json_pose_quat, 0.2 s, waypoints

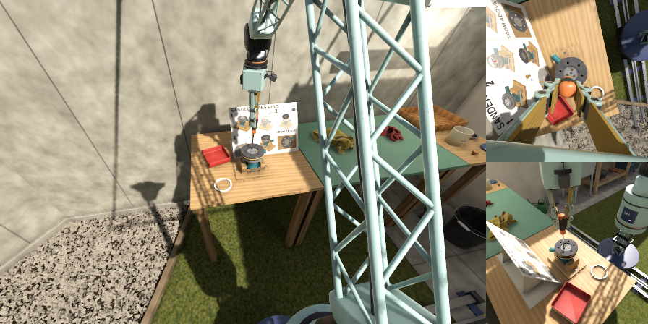R 852 -7 311, 0 0 -100, -90 44 0, 32. Base. Camera 62 194 778, 73 -14 -67, -19 -98 0
{"arm": {"position": [0.852, -0.007, 0.311], "rotation": [0.000, 0.529, -0.849, -0.002], "gripper": 0.032}, "base": [0.000, 0.000, 0.000]}

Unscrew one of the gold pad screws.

{"arm": {"position": [0.852, -0.007, 0.308], "rotation": [0.000, 0.590, -0.807, -0.002], "gripper": 0.022}}
